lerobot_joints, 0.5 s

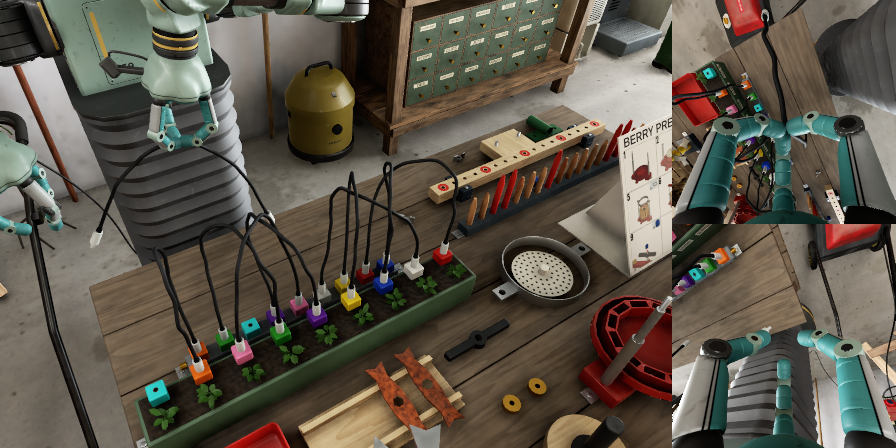R joints 105 59 -91 119 -109 110 -10, 410 -261 288, -1 12 -99, -82 -57 -6, 37, tips 0 -26 147, 23 14 147, -23 13 147. L joints 103 15 -78 100 -110 110 -122, 431 -38 354, 0 -20 -98, -100 -8 2, 1, tips 0 12 132, 5 -4 132, -6 -5 131. Torso joints 368. Base. Camera 1104 -151 802, -62 36 -70, 51 86 0
{"right_j1.pos": 105.0, "right_j2.pos": 59.0, "right_j3.pos": -91.0, "right_j4.pos": 118.9, "right_j5.pos": -109.3, "right_j6.pos": 110.4, "right_j7.pos": -9.6, "right_grip.pos": 26, "right_thumb_x.pos": 0.0, "right_thumb_y.pos": -26.1, "right_thumb_z.pos": 146.8, "right_index_x.pos": 22.7, "right_index_y.pos": 13.6, "right_index_z.pos": 146.9, "right_middle_x.pos": -22.9, "right_middle_y.pos": 13.2, "right_middle_z.pos": 146.5, "left_j1.pos": 103.4, "left_j2.pos": 14.6, "left_j3.pos": -78.4, "left_j4.pos": 100.2, "left_j5.pos": -109.7, "left_j6.pos": 110.0, "left_j7.pos": -122.1, "left_grip.pos": 1, "left_thumb_x.pos": 0.0, "left_thumb_y.pos": 11.7, "left_thumb_z.pos": 132.3, "left_index_x.pos": 5.1, "left_index_y.pos": -4.0, "left_index_z.pos": 131.8, "left_middle_x.pos": -6.1, "left_middle_y.pos": -5.0, "left_middle_z.pos": 131.3, "t1.pos": 368.1, "forward.pos": 0.0, "left.pos": 0.0, "turn_left.pos": 0.0}

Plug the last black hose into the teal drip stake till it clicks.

{"right_j1.pos": 105.5, "right_j2.pos": 52.6, "right_j3.pos": -91.3, "right_j4.pos": 120.9, "right_j5.pos": -112.4, "right_j6.pos": 113.0, "right_j7.pos": 2.3, "right_grip.pos": 26, "right_thumb_x.pos": 0.0, "right_thumb_y.pos": -26.2, "right_thumb_z.pos": 146.8, "right_index_x.pos": 22.9, "right_index_y.pos": 13.5, "right_index_z.pos": 146.9, "right_middle_x.pos": -23.4, "right_middle_y.pos": 13.8, "right_middle_z.pos": 147.2, "left_j1.pos": 103.4, "left_j2.pos": 14.7, "left_j3.pos": -78.4, "left_j4.pos": 100.2, "left_j5.pos": -109.7, "left_j6.pos": 110.0, "left_j7.pos": -122.1, "left_grip.pos": 0, "left_thumb_x.pos": 0.0, "left_thumb_y.pos": 5.2, "left_thumb_z.pos": 128.0, "left_index_x.pos": -2.7, "left_index_y.pos": 1.5, "left_index_z.pos": 125.4, "left_middle_x.pos": -0.4, "left_middle_y.pos": 0.0, "left_middle_z.pos": 126.2, "t1.pos": 368.1, "forward.pos": 0.0, "left.pos": -0.2, "turn_left.pos": 0.0}
